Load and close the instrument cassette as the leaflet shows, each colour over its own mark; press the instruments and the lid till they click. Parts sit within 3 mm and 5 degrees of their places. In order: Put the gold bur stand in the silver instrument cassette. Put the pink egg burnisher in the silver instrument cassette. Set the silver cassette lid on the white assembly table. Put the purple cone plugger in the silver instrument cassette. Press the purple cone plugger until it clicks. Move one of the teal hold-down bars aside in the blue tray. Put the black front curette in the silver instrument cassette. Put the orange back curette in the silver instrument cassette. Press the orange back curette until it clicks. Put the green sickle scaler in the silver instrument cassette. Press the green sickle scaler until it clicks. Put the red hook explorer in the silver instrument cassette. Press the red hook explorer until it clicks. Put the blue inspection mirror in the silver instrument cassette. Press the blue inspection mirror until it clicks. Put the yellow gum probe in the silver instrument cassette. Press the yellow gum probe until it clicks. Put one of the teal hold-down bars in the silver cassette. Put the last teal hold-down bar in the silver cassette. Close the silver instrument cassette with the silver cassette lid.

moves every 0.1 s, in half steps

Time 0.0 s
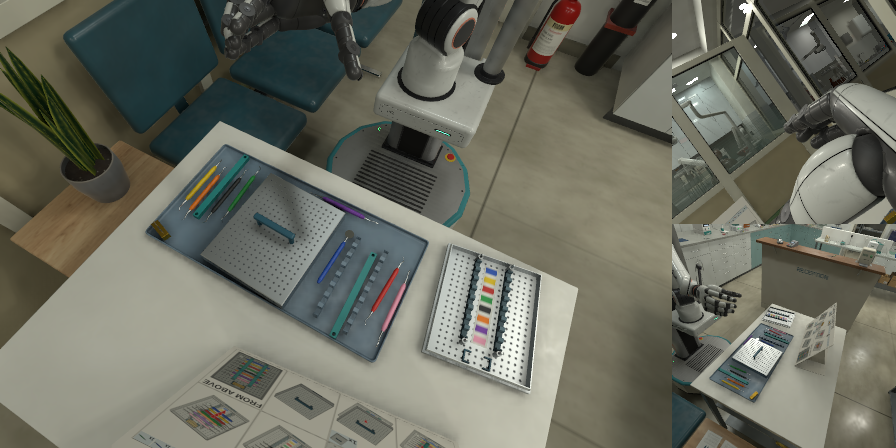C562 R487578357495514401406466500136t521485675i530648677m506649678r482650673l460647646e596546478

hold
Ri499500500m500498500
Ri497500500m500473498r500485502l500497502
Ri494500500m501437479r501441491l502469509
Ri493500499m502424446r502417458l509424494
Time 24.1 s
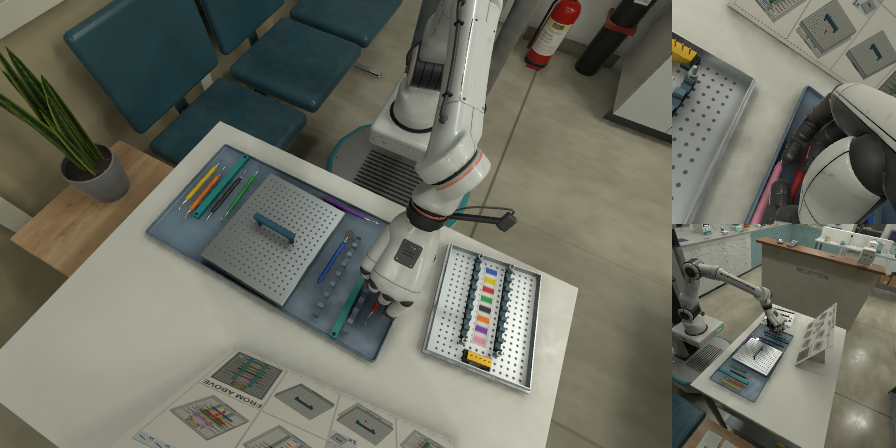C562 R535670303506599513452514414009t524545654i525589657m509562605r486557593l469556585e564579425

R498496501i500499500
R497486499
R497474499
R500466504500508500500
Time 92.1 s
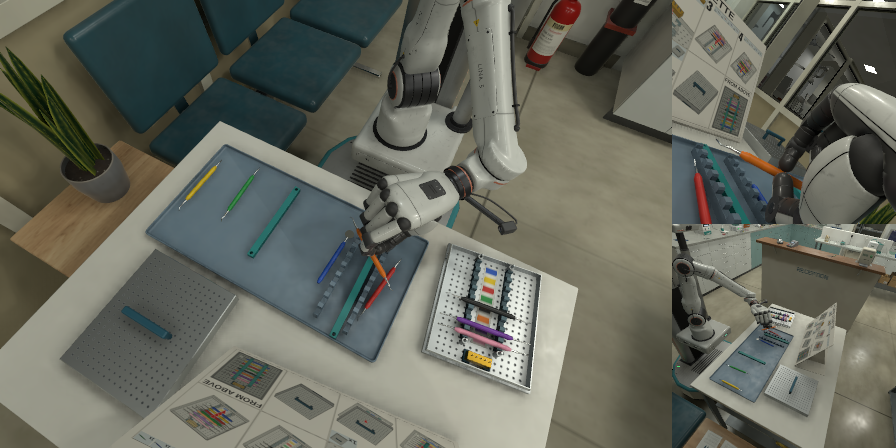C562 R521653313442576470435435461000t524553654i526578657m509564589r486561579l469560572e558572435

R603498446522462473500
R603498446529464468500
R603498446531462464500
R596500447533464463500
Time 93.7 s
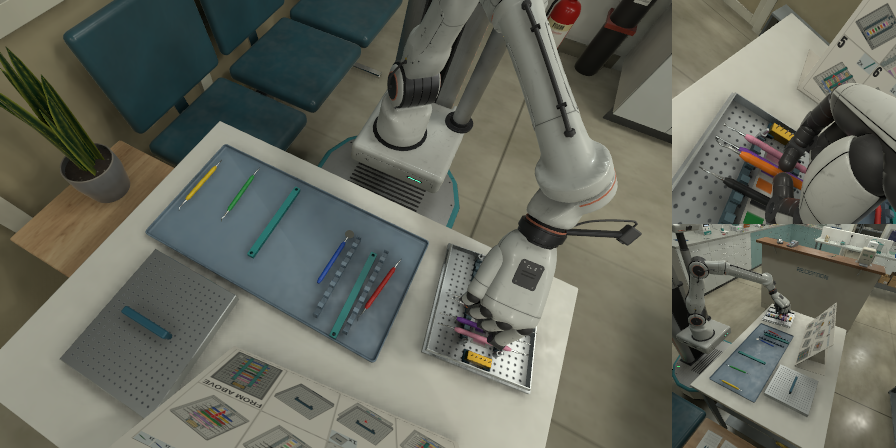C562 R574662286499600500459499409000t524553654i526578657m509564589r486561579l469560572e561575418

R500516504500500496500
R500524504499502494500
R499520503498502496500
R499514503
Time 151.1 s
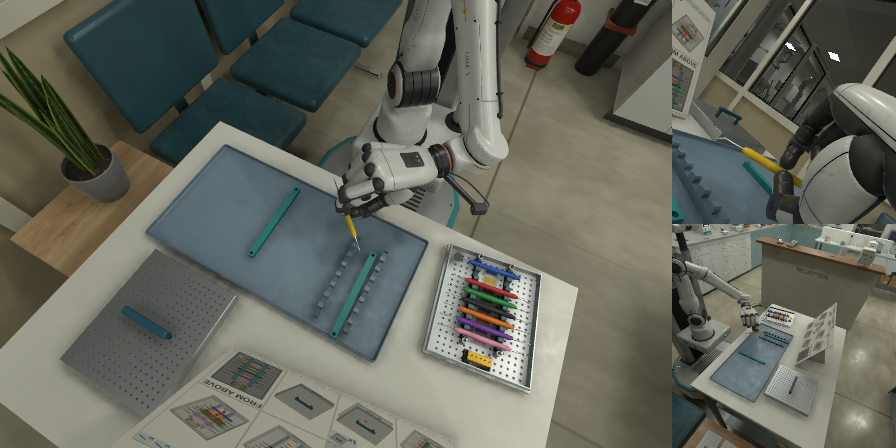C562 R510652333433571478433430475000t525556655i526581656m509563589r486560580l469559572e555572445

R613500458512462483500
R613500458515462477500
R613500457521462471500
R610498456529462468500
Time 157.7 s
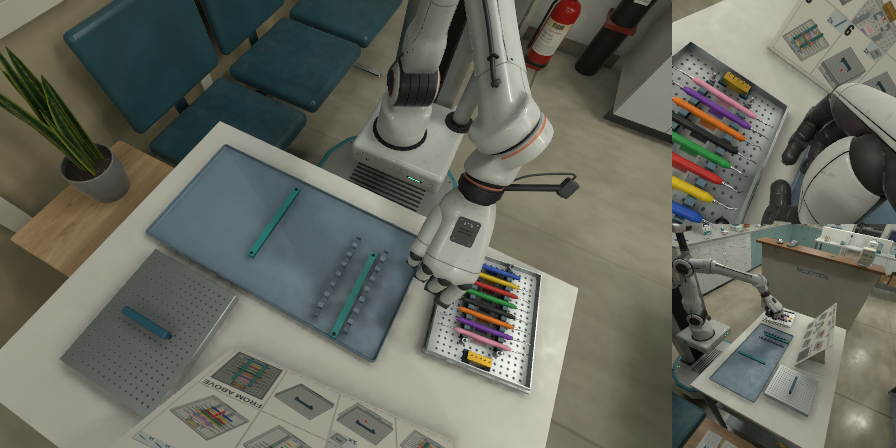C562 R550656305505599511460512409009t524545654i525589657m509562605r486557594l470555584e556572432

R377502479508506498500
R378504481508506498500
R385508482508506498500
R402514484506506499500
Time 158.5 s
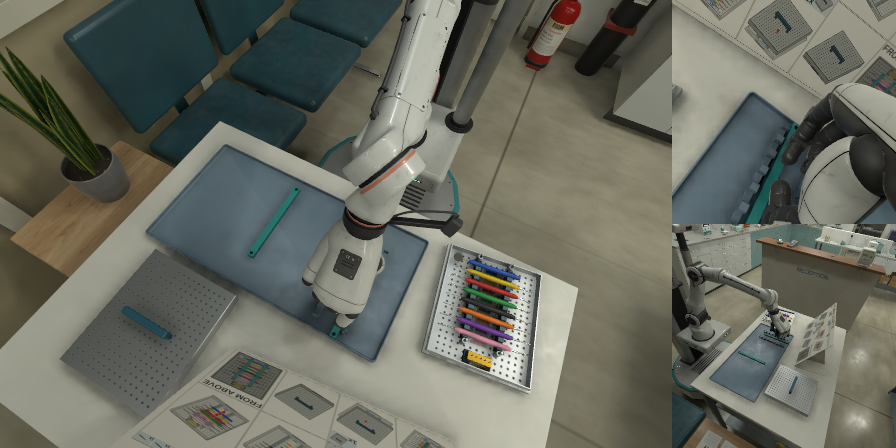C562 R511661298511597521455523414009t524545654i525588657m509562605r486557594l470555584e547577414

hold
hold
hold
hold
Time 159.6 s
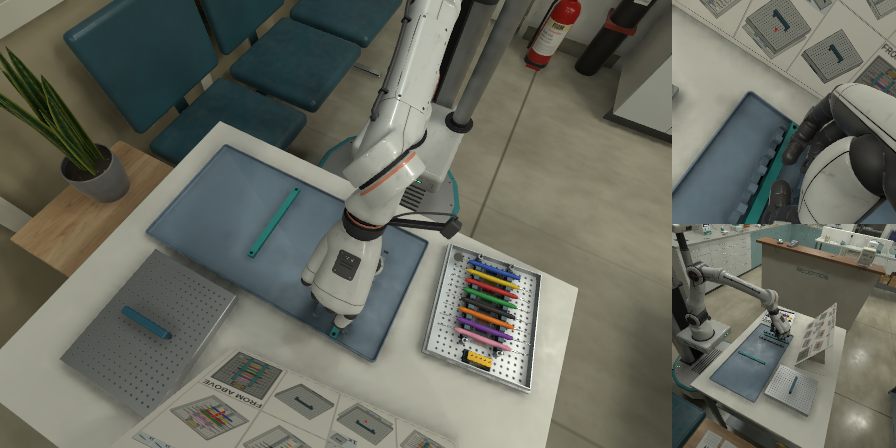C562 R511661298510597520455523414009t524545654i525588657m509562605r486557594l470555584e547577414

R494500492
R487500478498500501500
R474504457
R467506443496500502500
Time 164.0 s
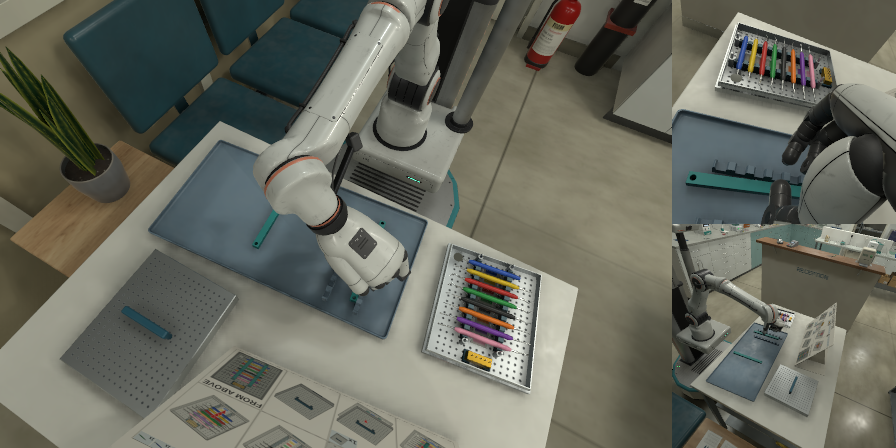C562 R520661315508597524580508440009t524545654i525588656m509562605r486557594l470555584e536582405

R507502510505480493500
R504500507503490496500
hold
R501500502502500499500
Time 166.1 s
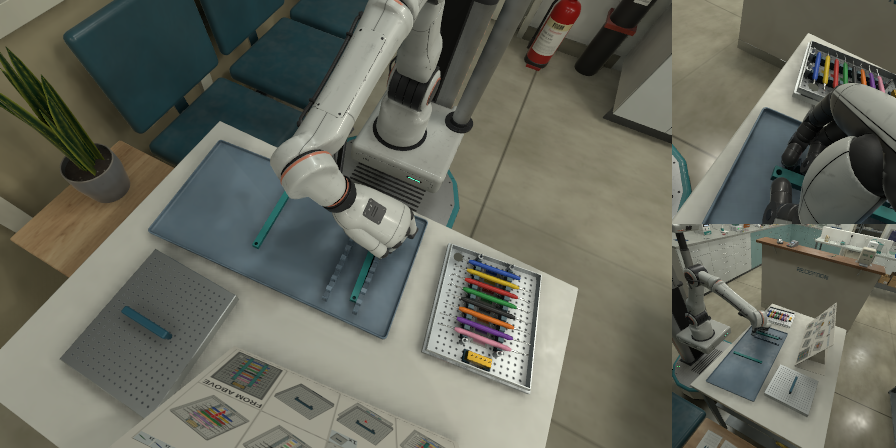C562 R528670337510596526590502457005t524547654i525587656m509562606r486557594l469555585e540578415

hold
Rt500505500i501495500
Rt499503500i500495500
Rt499503500
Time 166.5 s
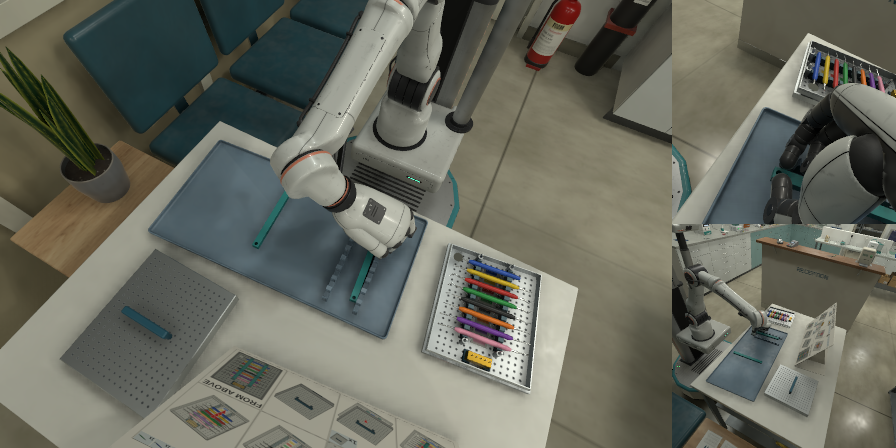C562 R528670337510596526590502457000t525552655i526581657m509562606r486557594l469555585e540578415

Rt499499500i500499500
Rt500503498i501496498m500500498r500500498l501501498
Rt500507496i501493496m500499495r500500496l501501496
Rt501510495i502491495r500500496
Rm500500495r500500496l501501496
R498494501t501511495i502489495m500500495r500500496l501501496
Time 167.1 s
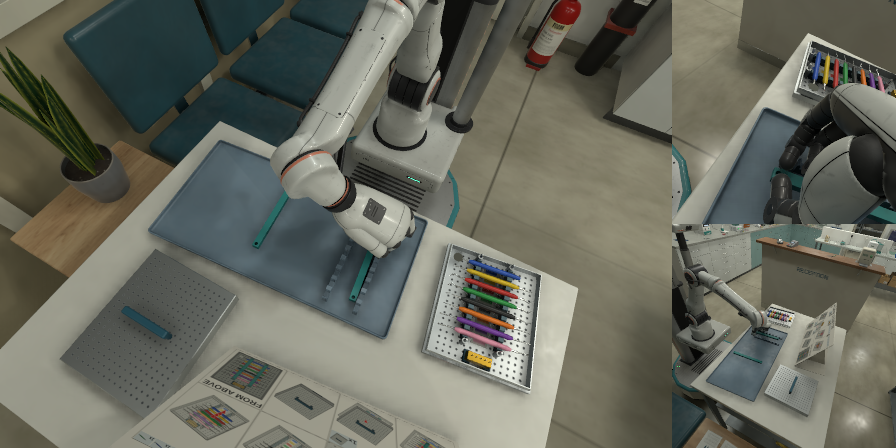C562 R528670337510596526590502457000t525552655i527581657m509561600r486557589l470556580e540578415

R499482503t500511495m500500495r500501496
R504478512t500509496i501491496m500500496r500501496l500501497
R509486527t500506497i501494497m500500496r500501496l500501497
R513494538t500505497i501495497m500500496r500501496l500501497
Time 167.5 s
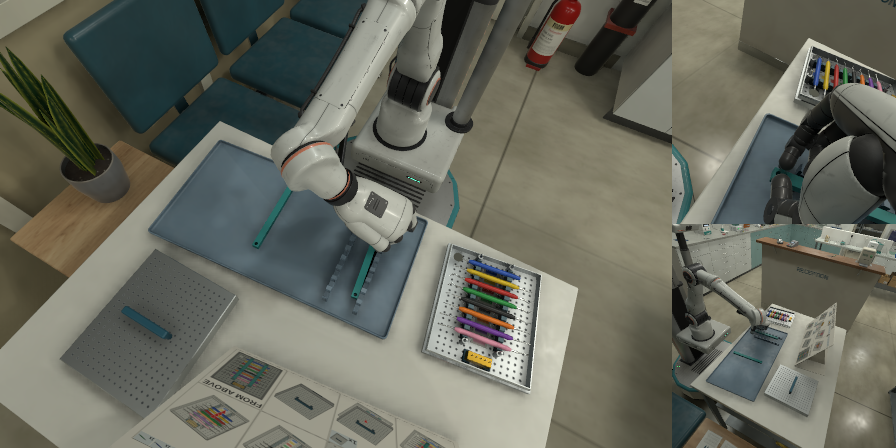C562 R528667340510596526590502457000t525551655i526580657m509561594r486558584l470558576e542576418

R513496543m500501496r499501496l500501497
R514498545t500506497i500494497r499501497
R514498545t500507497i500493497m500502498r499502498l500501498
R514498546t501509496i501492496
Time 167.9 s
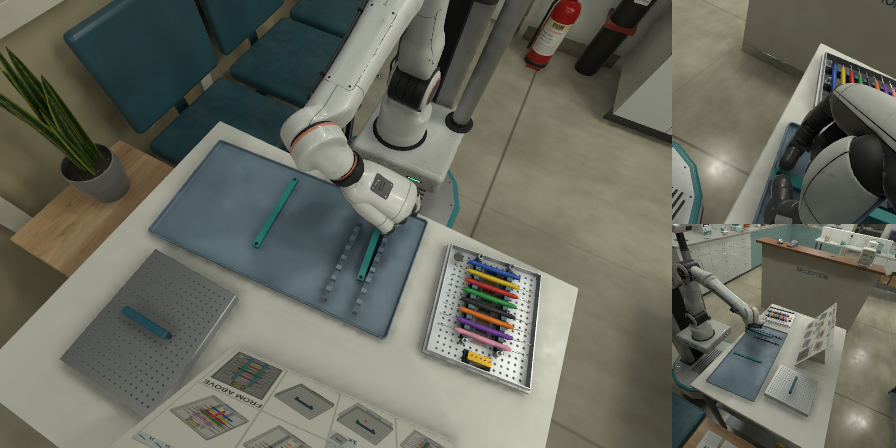C562 R532666349510596525590502457000t525551655i526580657m509563590r486559580l469559573e546574426

R514498545t501507497i502493496m500502499r500502499
R511500539t501509496i502492495
R509504531i502491495
R505506520t501511495i501490495
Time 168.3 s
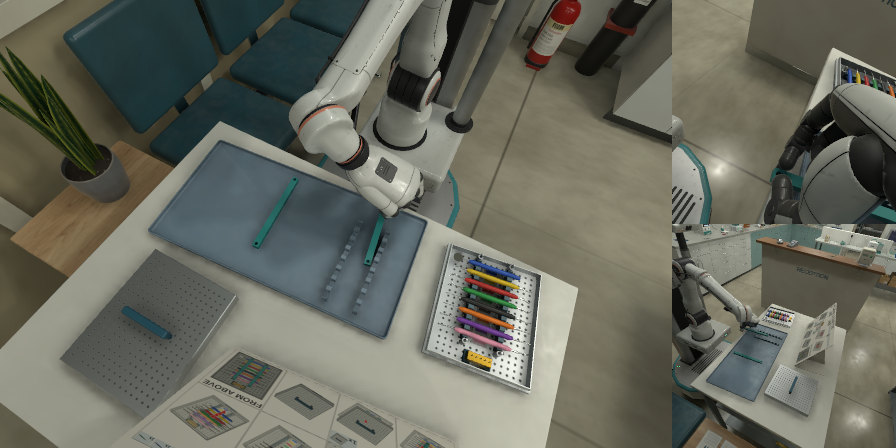C562 R534667357510596525590502457000t525551655i526580657m509564589r486561579l469560572e550573432

Rt501508497i501493497
R501500502t501505498i501495498
Ri501495497
hold
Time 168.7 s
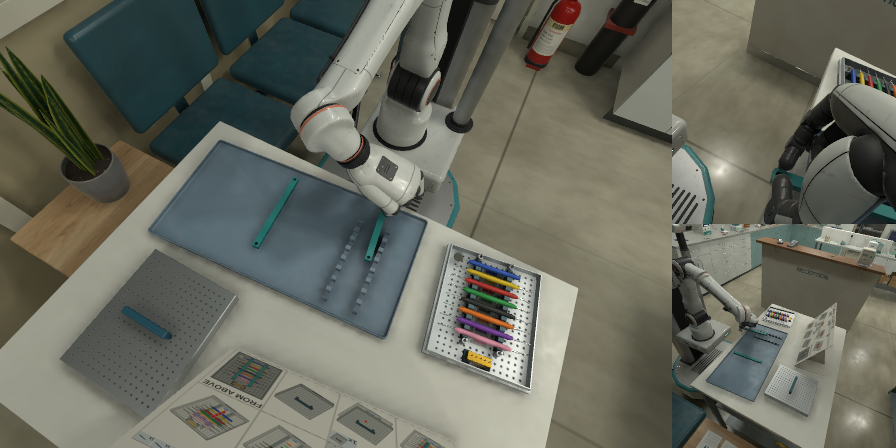C562 R535667358510596526590502457000t525551655i526580657m509564589r486561579l469560572e550573433

Rt500503499i500498499
Rt500501500i501500500
Rt500499500i500501500
Rt500498500i500502500
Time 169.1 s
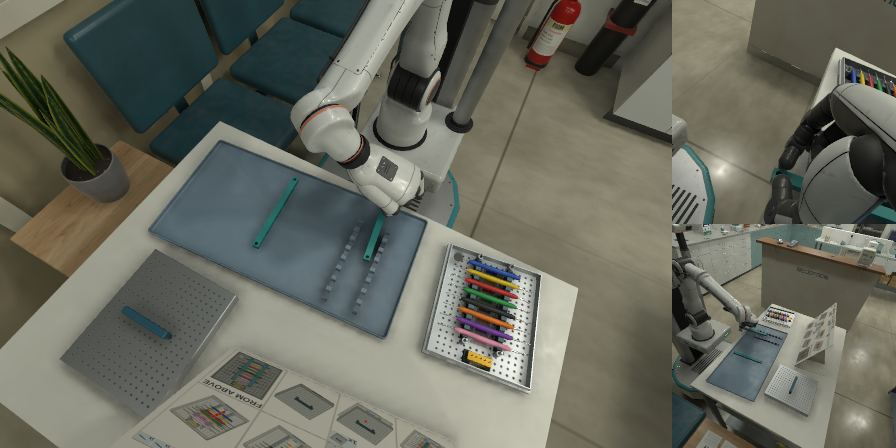C562 R535667358510596526590502457000t525551655i526581657m509564589r486561579l469560572e550573433

Rt500497500i499503500
Rt500496500i500503500
Ri499504500m500498506r500498505l501498504
Rm500497510l500498504
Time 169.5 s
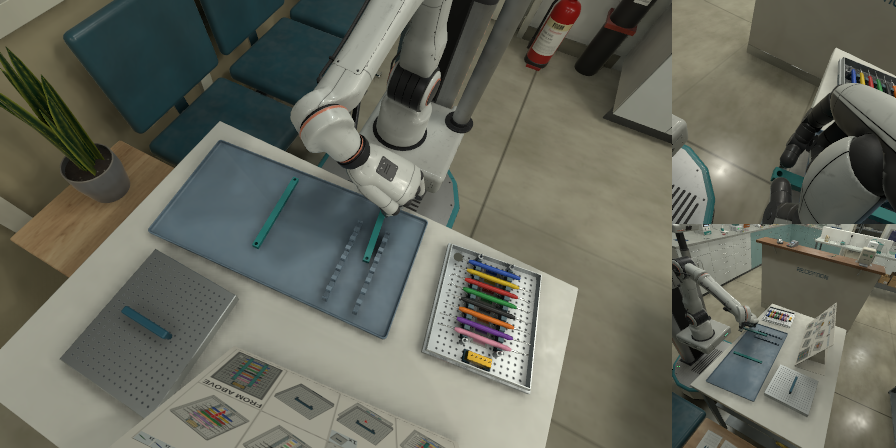C562 R535667358511596526590502457006t524547655i526585657m509564591r486560581l469559573e550573433

Rm500497511r500496506l501497508
Rm499500509r500498507l500499505
R500490500i500500499r500499506l500500504
R500474500t500501499m500500503r500501505l501500502
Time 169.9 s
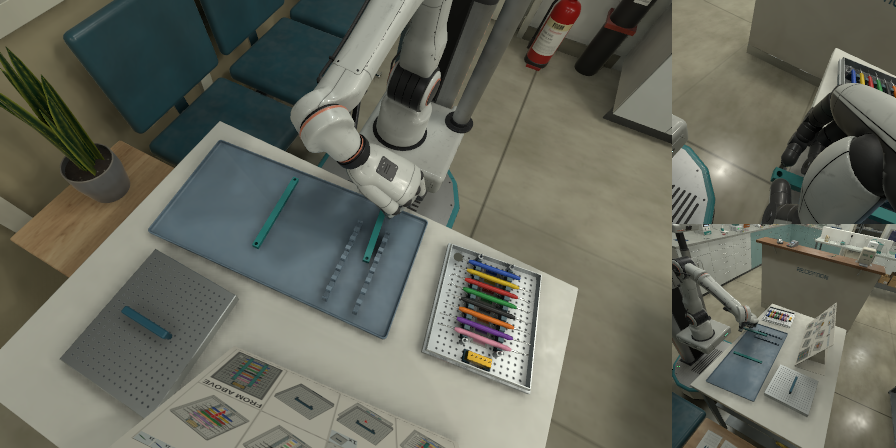C562 R535667358511596526590502457007t524546655i525587657m509561603r486557590l469557580e550573433

R493464486m500500502r500500503l501500502
R482462460i500499500r500500503l501500502
R474474435l500500502
R471492425m500501501l500499502
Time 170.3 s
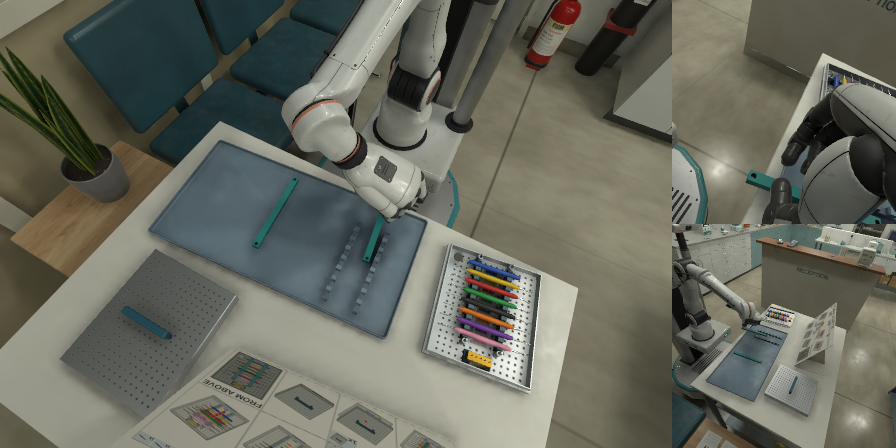C562 R531659350510596526590502457006t525547654i525587657m509561605r486557593l470557583e547573428

R472504431
R479510450
R487508471
hold
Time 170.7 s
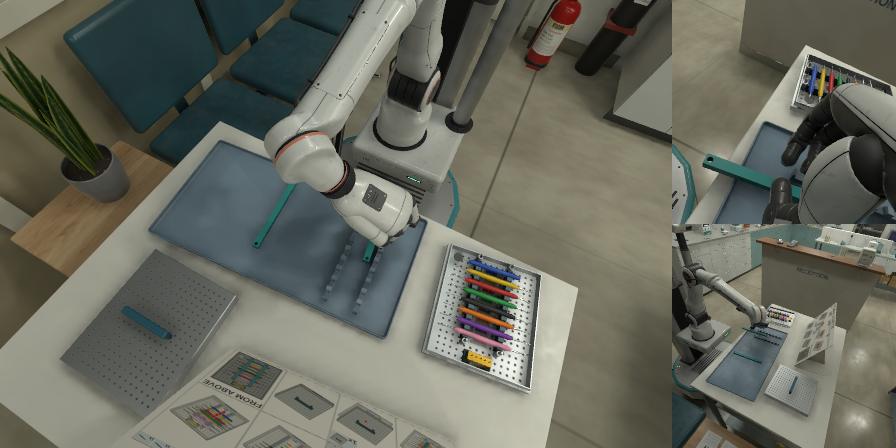C562 R527661338511596527590502457006t525547654i525587657m509562605r486557594l469556584e541577417

hold
R501498502
hold
R498506501499498498500
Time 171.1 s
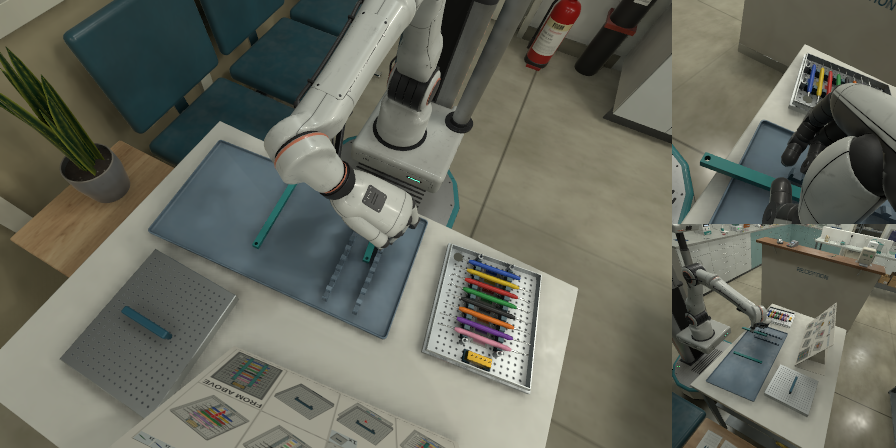C562 R527661338511596526590502457006t525547654i525587657m509562605r486557594l469556584e541577417

R496520497497498499500
R496532497497498499500
R497534499
R498526501
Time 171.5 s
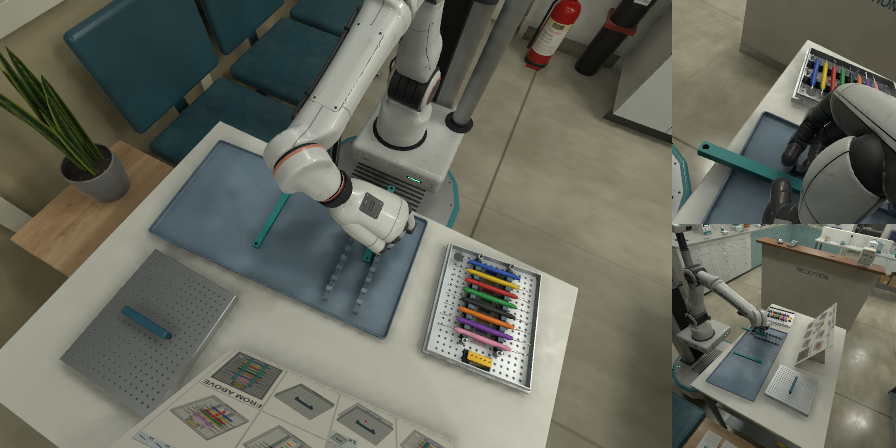C562 R526667337511596525591500458006t525547654i525587657m509562605r486557594l469556584e539578415

R501510502
hold
hold
Rt500502501i500497500
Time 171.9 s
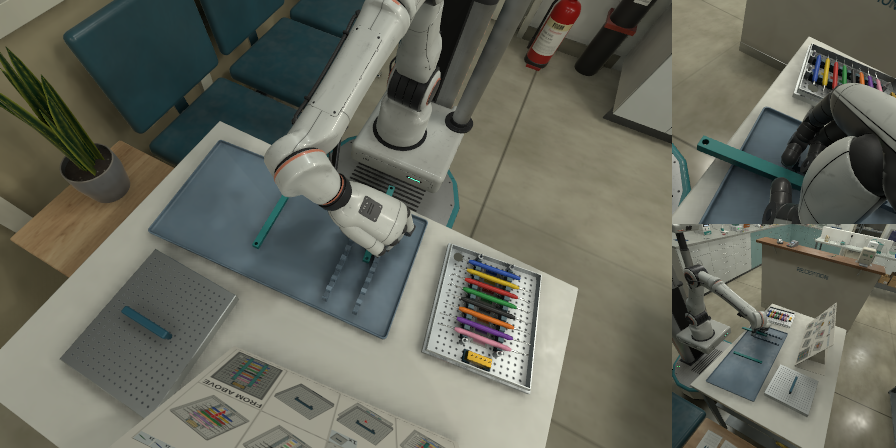C562 R526668337511596525591500458006t525547654i525587657m509562605r486557594l469556584e539578415

Rt500504501i501495500
Rt500504500i501495500
Rt500504500i501494500
Rt500503500i500495500
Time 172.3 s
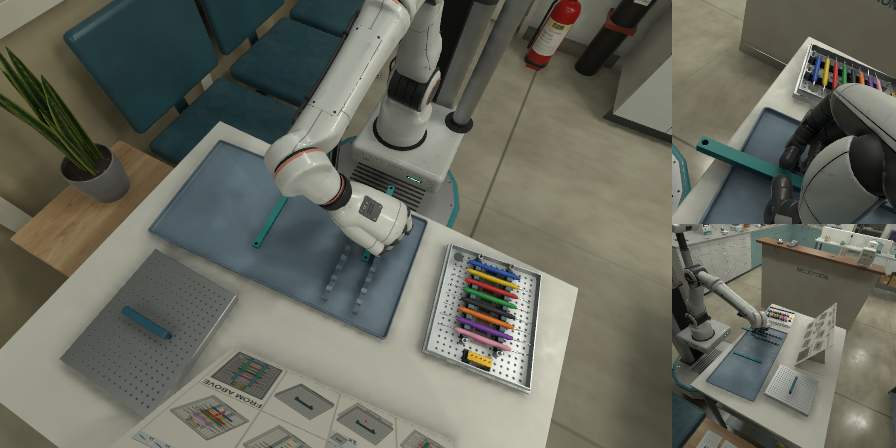C562 R526668337511596525591500458000t525551655i526581658m509562605r486557594l469556584e539578415

Rt500498500i500498500
Rt500501498i500497498m500500499r500500499
Rt501504497i501495496m500500496r500500496l501501497
R499496503i501496497m500500495l501501496
R499484503t501506498i501495498m500500495r500500496
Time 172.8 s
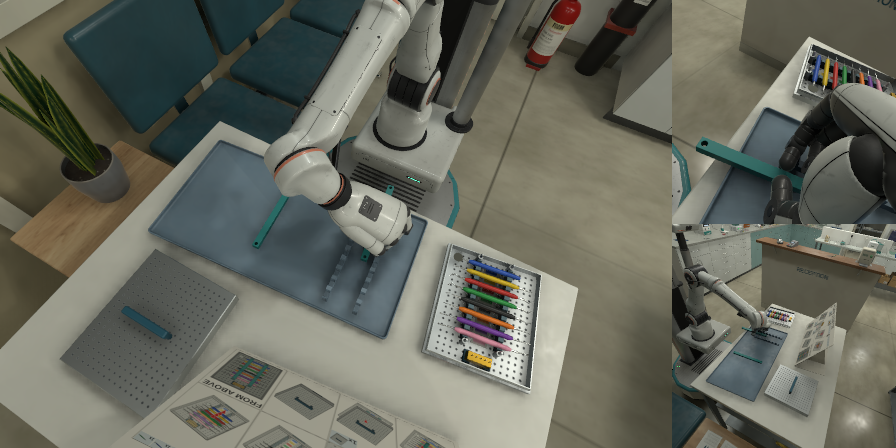C562 R526668338511596525591500458000t525550655i526580656m509562601r486557590l470556581e539578415

R500466500i501494498m500500495r500500496l501501497
R502444499t501507497i501494497m500500496r500500496l501501497
R507428496t500508496i501493496m500500496r500501496l500501497
R529422481t501509496i501492496m500500496r500501496l500501497
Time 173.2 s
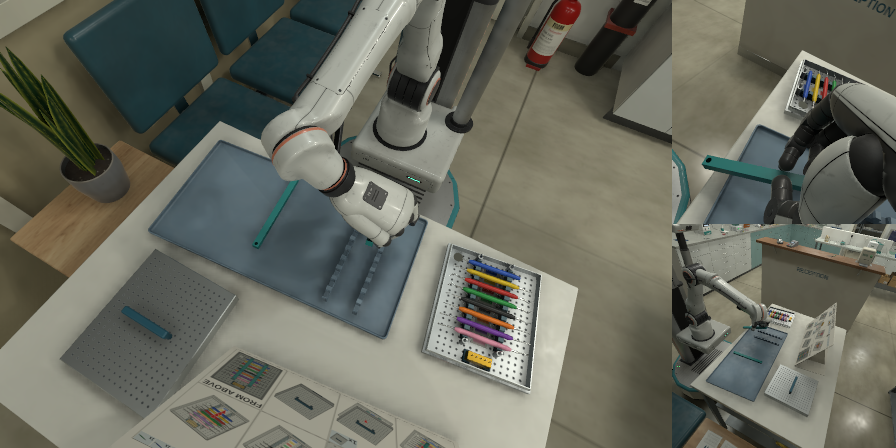C562 R527656336511596524591500458000t524550655i526580657m509562595r486557585l470558577e541577417

R554424460m500500496r500501496l500501497
R577446439m500500496r499501496l500501497
R588474431
R593490426m500502498r499502498l500501498
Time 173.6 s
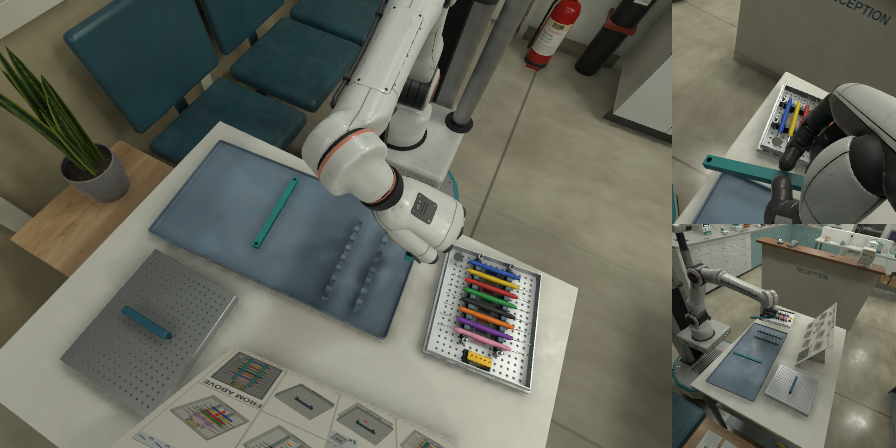C562 R544646323510596526591501458000t524551655i526580657m509562591r486558581l469559574e543578412

R593494426
R593500426497500499500
R593504426t501509496m500500499r500502499
R593510426
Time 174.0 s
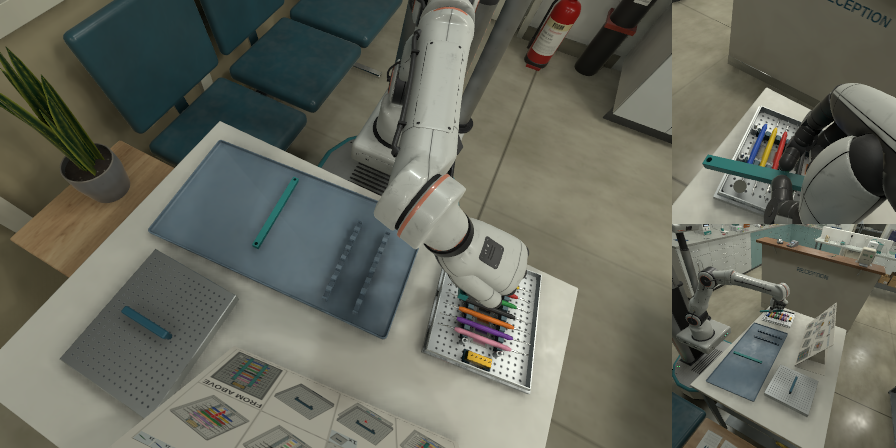C562 R564646306509596527591502459000t524551655i526580657m509564589r486561580l469560573e547582401

R586516430
R570532443496500497500
R553544458
R529544477
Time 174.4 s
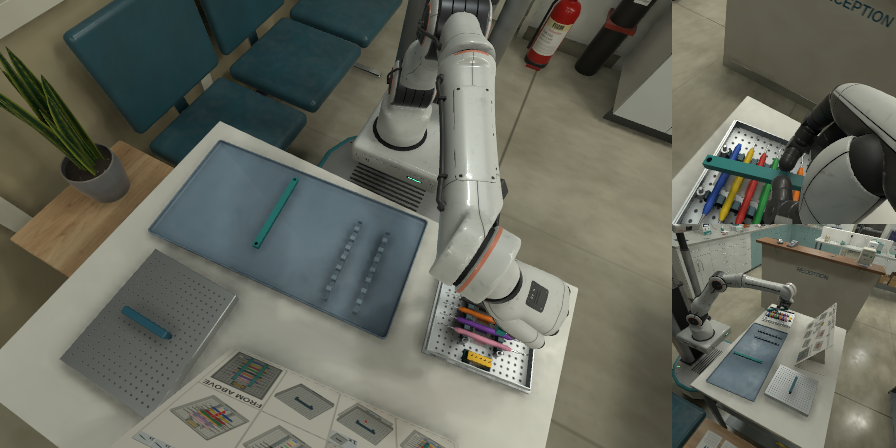C562 R578653294510596527591502460000t524551655i526580657m509564589r486561580l469560573e550589390

R512534492
R502520499
hold
hold
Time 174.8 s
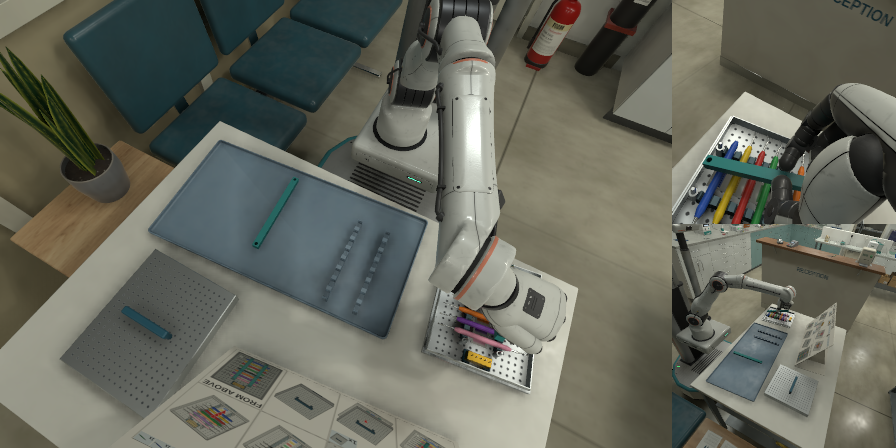C562 R579657294510596526591501459000t524551655i526580657m509564589r486561580l469560573e551589389

hold
hold
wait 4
R504500498507500496500
R510504493517500494500
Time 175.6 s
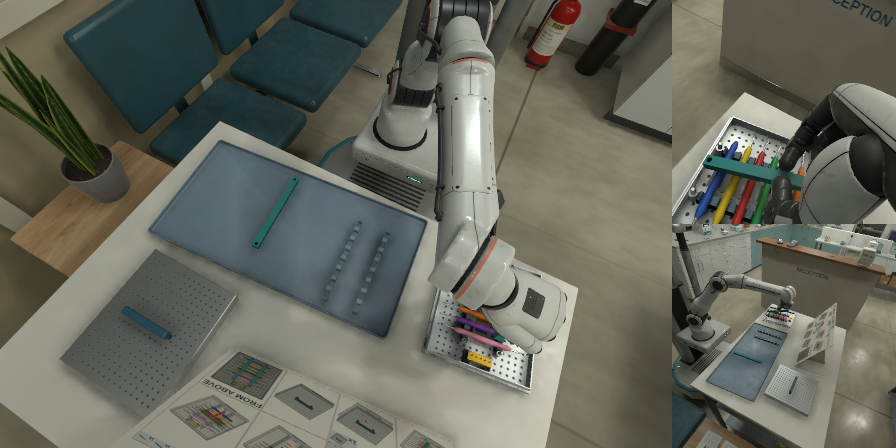C562 R579657293512596527591501459000t524551655i526580657m509564589r486561580l469560573e550590388

R516508487527500491500
R521508485533500486500
R520514486531500486500
R515518490524500490500
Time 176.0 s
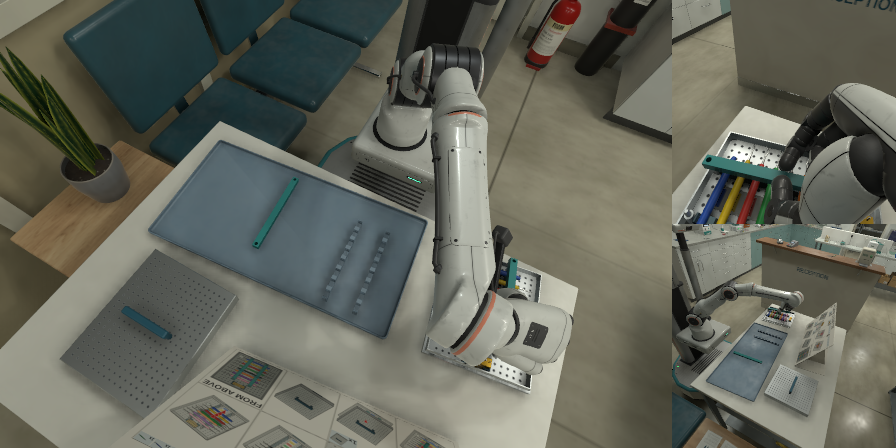C562 R583659291519586547591502459000t524551655i526580657m509564589r486561580l469560573e550604374

R509518495513500495500
R503518501505500497500
R499516503
R499518503
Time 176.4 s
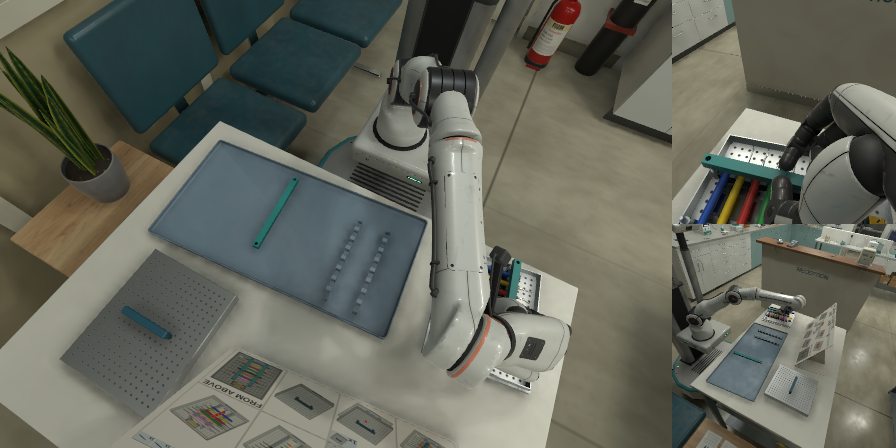C562 R585662290521583552591502460000t525550655i526580657m509564589r486561580l469560573e549609370

R499518503
hold
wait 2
R497506504
R497500504
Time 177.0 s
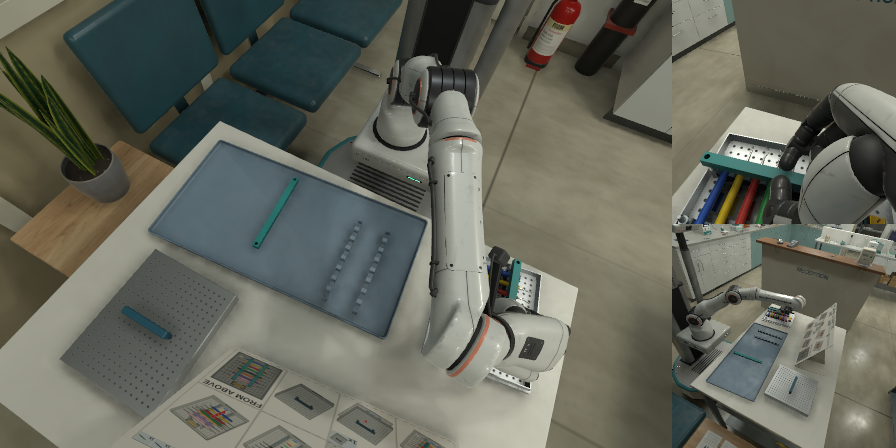C562 R585663290521583551592502460000t526550655i526579657m509564589r486561580l469560573e549609370

R497494504
R497490504
R498490501
R497494499
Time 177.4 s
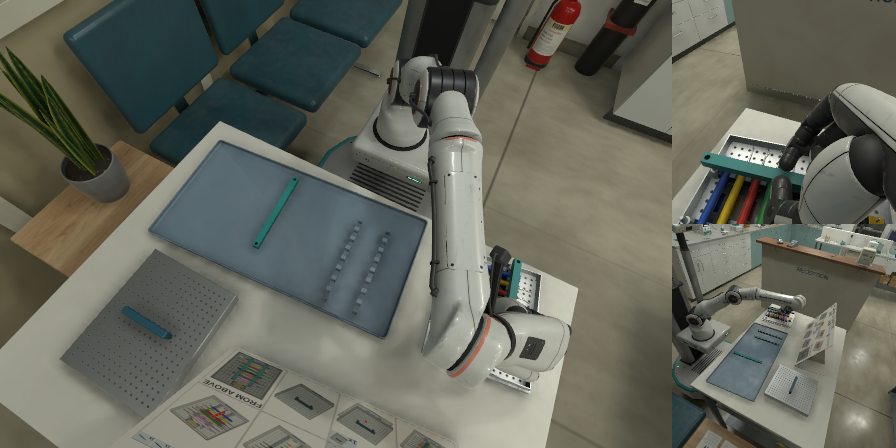C562 R585661290521583552591502460000t525551655i526580657m509564589r486561580l469560573e549609370

R498504501
R499510503
R499512503
R499512503
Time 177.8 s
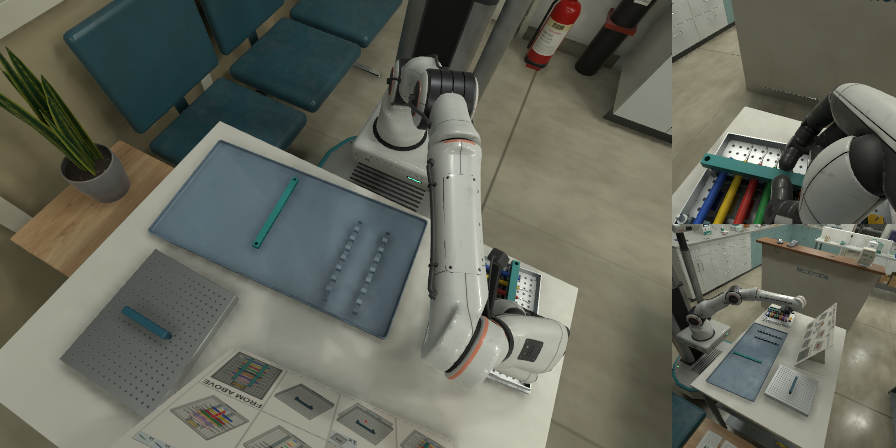C562 R585663290521583552591502460000t524551655i526580657m509564589r486561580l469560573e549610369

R499508503
hold
hold
R497492504
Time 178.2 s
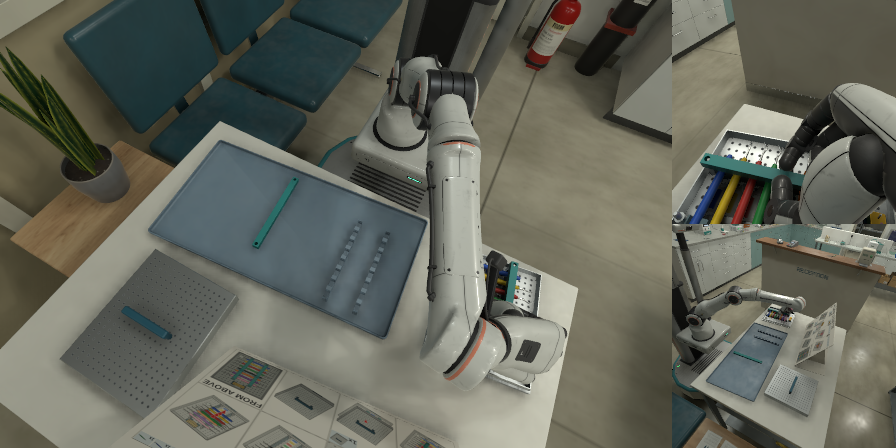C562 R585665290521583552591502460000t524551655i526580657m509564589r486561580l469560573e549610369

R497486504
R499482503
R500482504
R498488505500504500500
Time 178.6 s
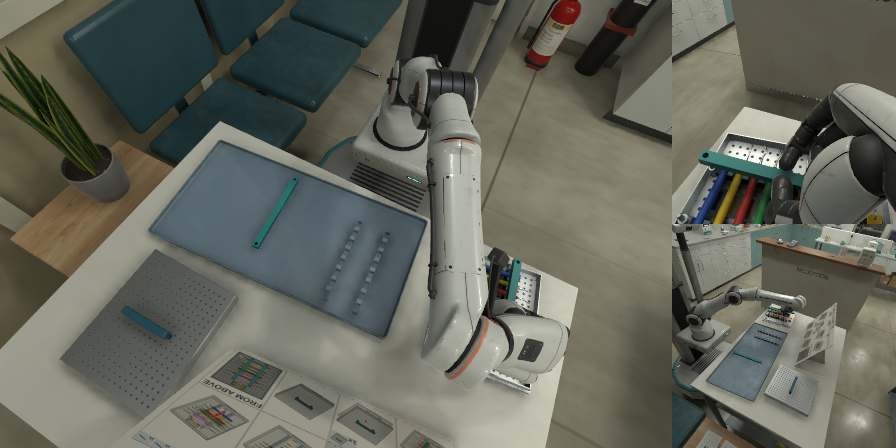C562 R584662290521583552591502459000t524551655i526580657m509564589r486561580l469560573e549609369

R494496505502508499500
R494504505
R497510504
R501512502
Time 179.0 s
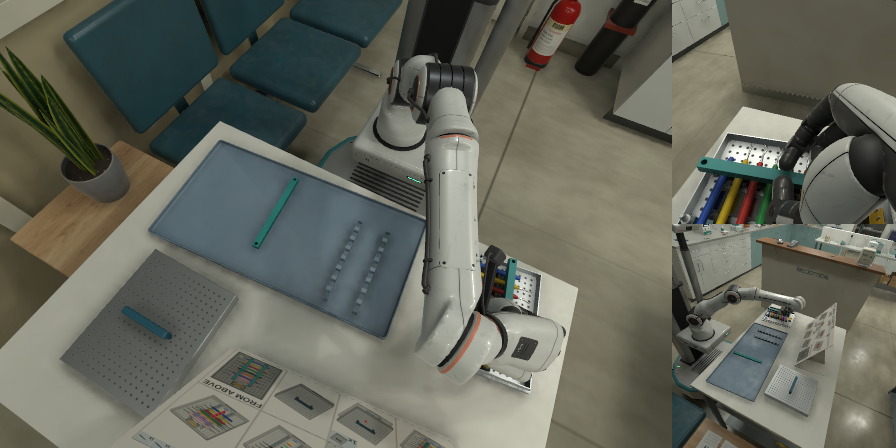C562 R584663290523582552590502456000t523551655i526580658m509564589r486561580l469560573e548608371

R499512503
R499508503
hold
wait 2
R499500503
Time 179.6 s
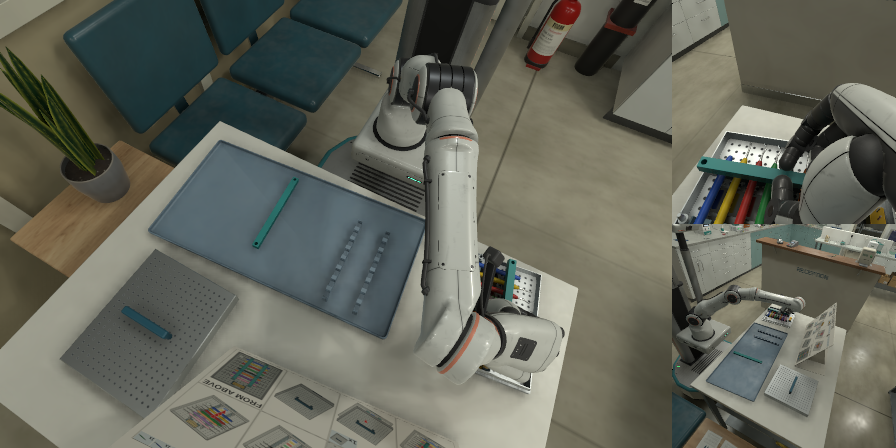C562 R584664290523582552590502456000t524551655i526580657m509564589r486561580l469560573e548608371

R499494503
R499488503
R499484503
R497488504500504500500
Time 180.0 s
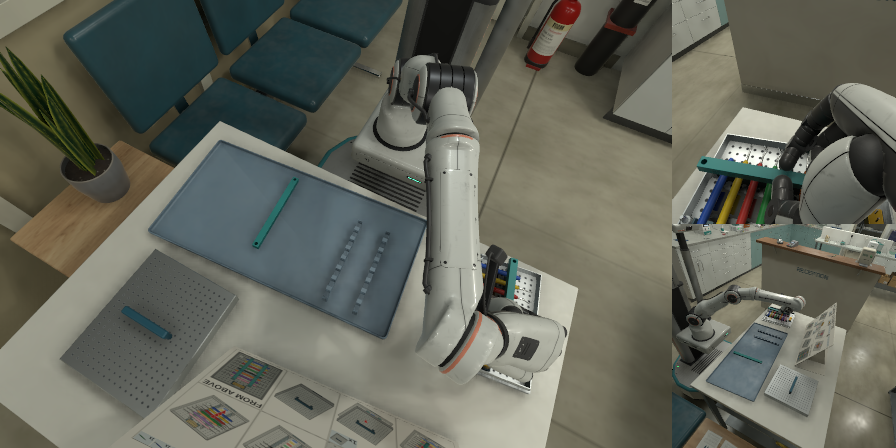C562 R584662290523582552590502456000t524551655i526580658m509564589r486561580l469560573e549608371

R496494502502508499500
R496498502501510497500
R496500502499510498500
R496504502
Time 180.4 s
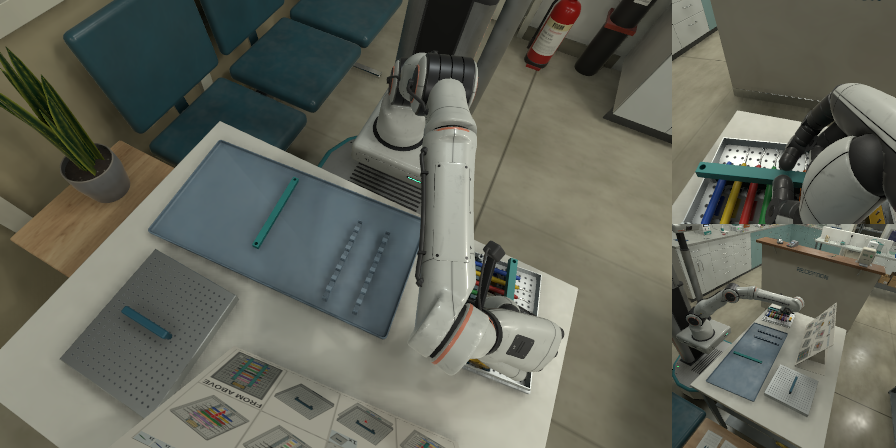C562 R584662290527582551587502450000t523551655i526580658m509564589r486561580l469560573e548605373

R496508502500502500500
R498512501
R498512501
R498508501
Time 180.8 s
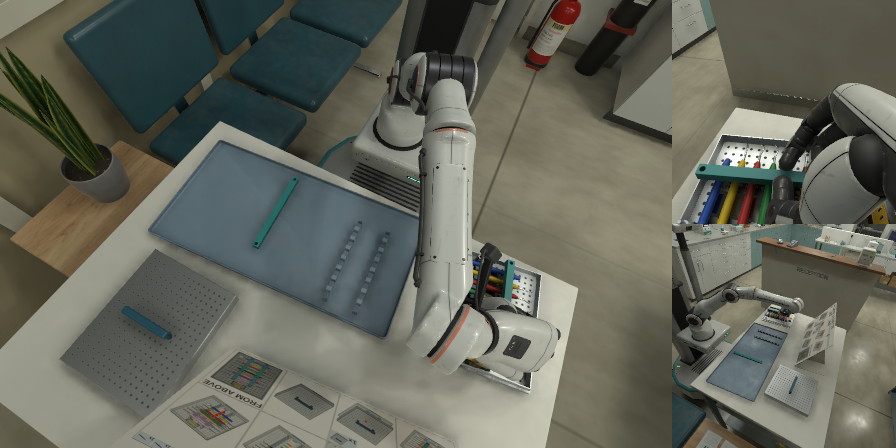C562 R584664290528582550587501450000t524551655i526580658m509564589r486561580l469560572e548605373

hold
hold
hold
R497496504
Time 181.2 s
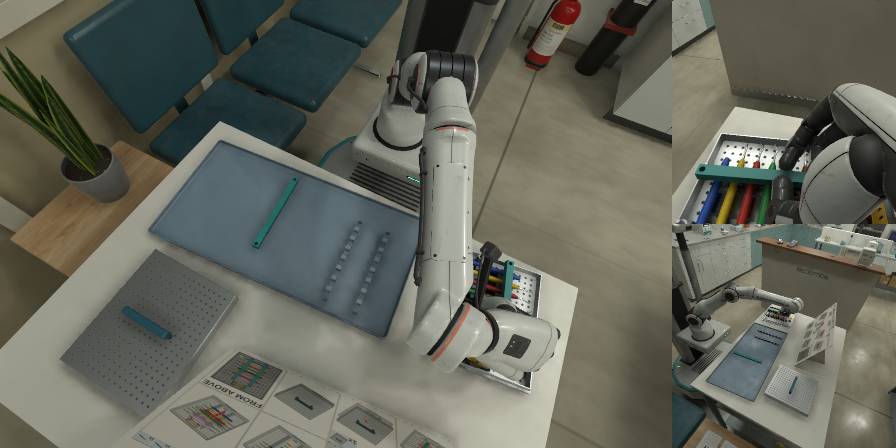C562 R584664290527582550587501450000t524551655i526580658m509564589r486561580l469560572e548604373

R497490504
R498486501
R499484503
R499488503500506500500
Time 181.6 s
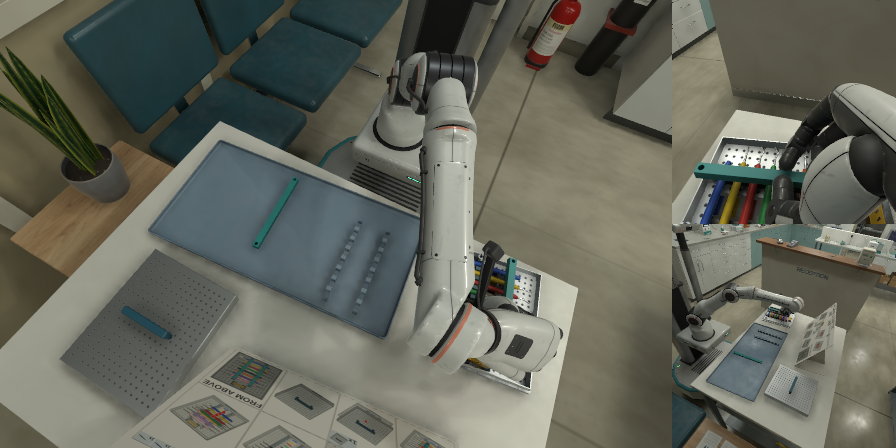C562 R584662290528582550586502450000t524551655i526580658m509564589r486561580l469560572e548605373

R500492504500512500500
R498496505502514499500
R498498505501514497500
R500504504
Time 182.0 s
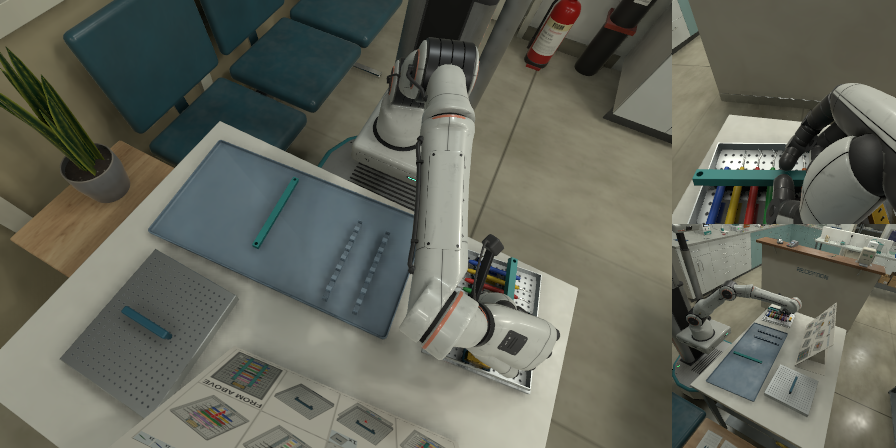C562 R584662290533581549582501442000t523552654i525581659m509564589r486561580l469560572e547601377

R500508504
R500512504
R499512503
R499510503
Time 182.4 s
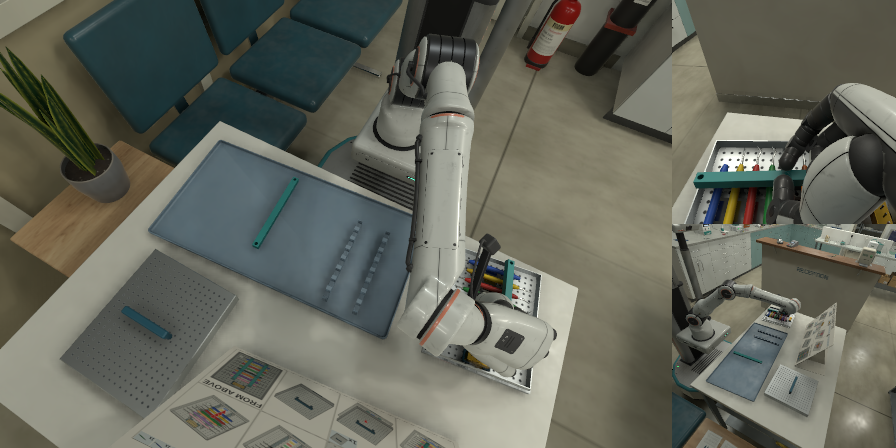C562 R584664290533582547581501442000t523552655i526581658m509564589r486561580l469560572e547600377

R499508503501500502500
hold
hold
R499496503
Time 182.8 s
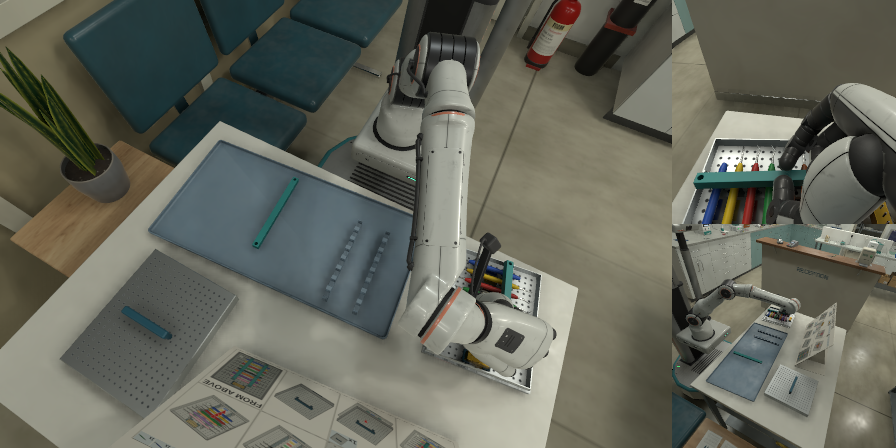C562 R584664290532582547581501442000t523552655i526581658m509564589r486561580l469560572e547599378

R499488503
R500482504t503507497i502490494
R500480504
R502486504500504500500
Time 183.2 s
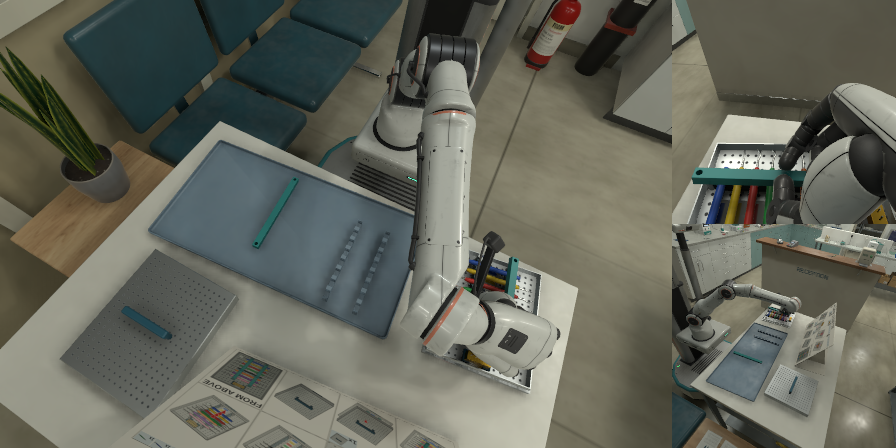C562 R584661290533582548581502442000t523552654i526581658m509564589r486561580l469560572e547600378

R502494504499508498500
R502496504497508499500
R500496504496508502500
R500502504
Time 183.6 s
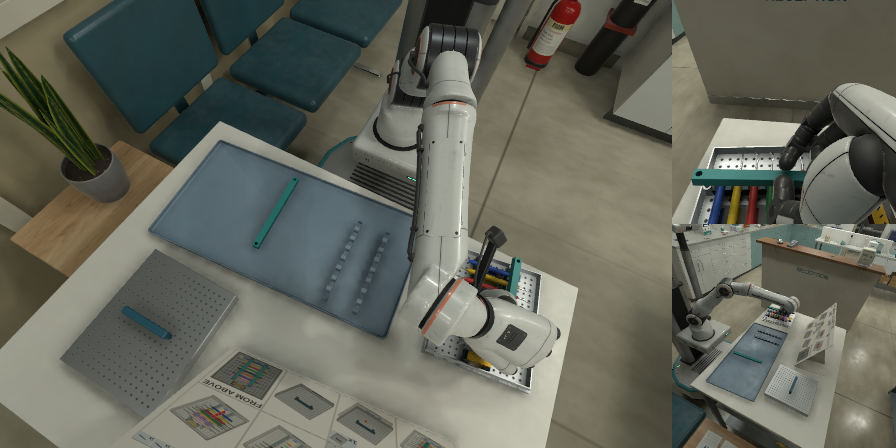C562 R584661290535582545578501438000t523552654i526581659m509564589r486561580l469560572e548597380

R500508504
R499512503
R499510503
R499508503
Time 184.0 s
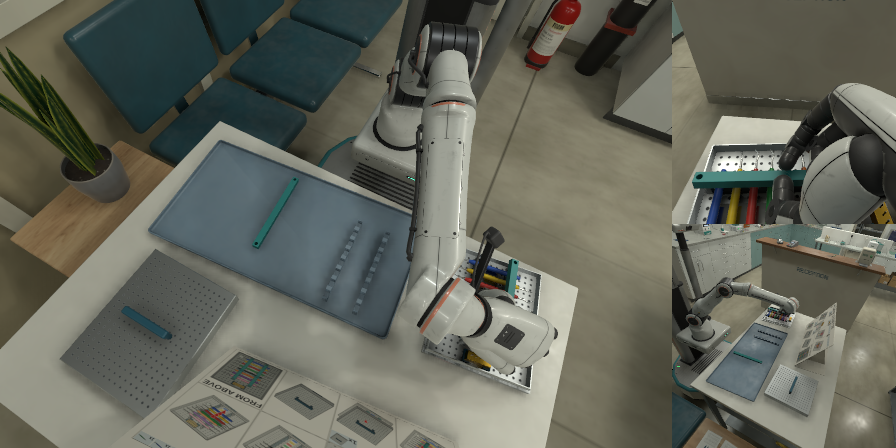C562 R584663290535582545578501437000t523551654i526581658m509564589r486561580l469560572e548597381

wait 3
R499504503
hold
R501504502t503507498i502490494
hold
R501504502
